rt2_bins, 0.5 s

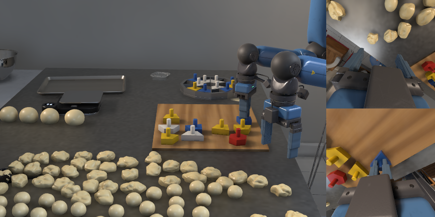R 388 -232 49, 0 0 -100, -84 -54 0, 14. L 591 178 122, 0 0 -100, 0 -100 0, 94. Base. Camera 1429 1078 644, -45 -83 -33, -88 47 0

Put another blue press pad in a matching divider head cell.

0 126 102 176 128 128 126 237 128 128 128 128 128 128 0 128 128 128
